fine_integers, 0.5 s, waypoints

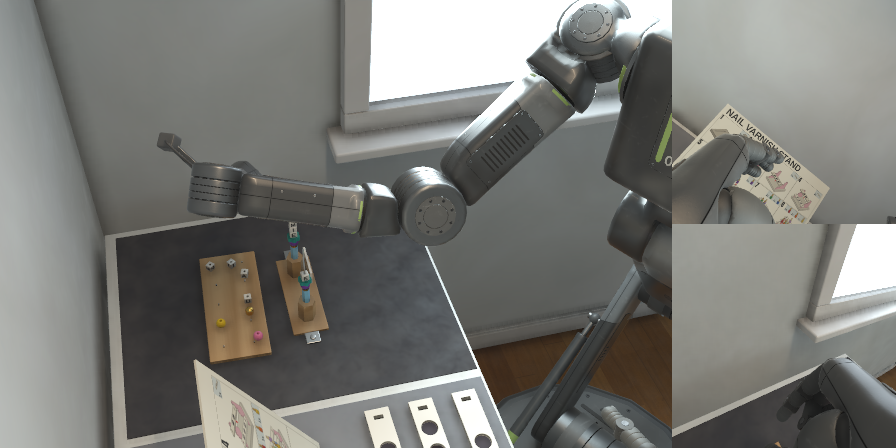R 416 -593 173, 6 -46 -89, -99 -17 2, 11, tips 15 28 125, 15 65 126, 6 44 74, -10 41 66, -22 39 60. L 511 106 386, -5 -98 -17, -100 5 1, 96, tips 15 12 123, 21 -106 124, 4 -106 125, -13 -107 122, -28 -104 102. Base. Camera 944 234 1088, -48 -51 -71, -73 69 0
41628,-59284,17257,21253,-17851,5009,1150,1474,2799,12505,1526,6534,12570,630,4363,7383,-1011,4068,6557,-2166,3869,6003,51108,10560,38641,13011,-13563,10777,9600,1501,1197,12309,2112,-10564,12424,397,-10619,12530,-1257,-10691,12154,-2815,-10437,10222,0,0,0

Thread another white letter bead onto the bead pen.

41374,-59813,4020,20248,-18489,5401,1163,1482,2790,12507,1470,6580,12565,638,4362,7335,-1018,4068,6573,-2139,3872,6006,51112,10552,38640,13000,-13557,10781,9600,1500,1194,12310,2112,-10562,12425,397,-10616,12531,-1257,-10692,12153,-2815,-10435,10223,2,15,0
